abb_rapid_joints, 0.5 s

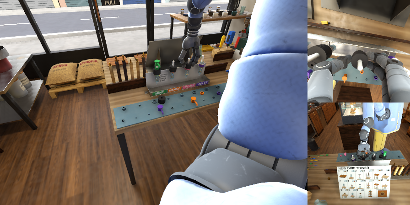R joints -18 143 -32 99 -26 40 -134, 563 -822 962, 0 -3 -100, -32 -95 3, 37, tips 0 -30 176, 15 29 178, -15 30 178. Torso joints 551. Base. Camera 114 -67 1374, 54 -52 -66, -70 -71 0
MoveAbsJ [-18.1,143.3,-32.2,98.6,-26.0,40.1,-133.7], vmax, fine, tool0;
g_MoveTo 36.9;
Set_thumb [0.0,-29.8,176.4];
Set_index [15.2,29.3,177.8];
Set_middle [-15.2,29.9,178.1];
Set_torso [550.7];
Set_base [0.0,0.0,0.0];

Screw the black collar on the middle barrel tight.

MoveAbsJ [-14.6,135.3,-23.7,95.6,-43.8,38.9,-78.9], vmax, fine, tool0;
g_MoveTo 21.3;
Set_thumb [0.0,-18.6,172.7];
Set_index [15.2,21.2,175.5];
Set_middle [-15.2,19.2,175.2];
